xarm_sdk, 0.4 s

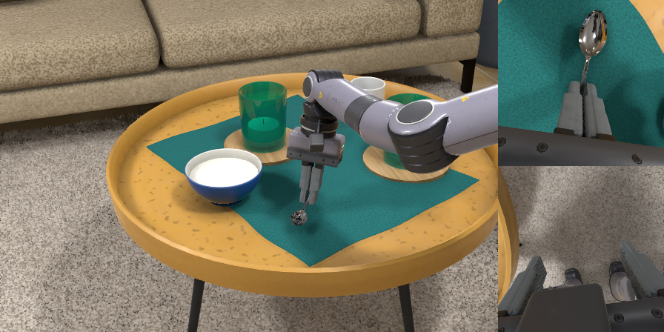R 454 7 570, 0 0 -100, 0 -100 0, 94. L 407 589 450, -14 18 -97, 55 83 7, 6. Camera -607 935 1135, 84 -19 -50, -25 -97 -4
right.set_servo_cartesian([454.3, 6.8, 570.1, -180.0, 0.1, -0.1])
right.set_gripper_position(850)
left.set_servo_cartesian([407.2, 588.5, 450.0, 175.7, -12.1, 147.4])
left.set_gripper_position(58)

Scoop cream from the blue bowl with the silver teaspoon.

left.set_servo_cartesian([402.2, 584.6, 450.6, 175.7, -12.1, 129.5])
left.set_gripper_position(46)
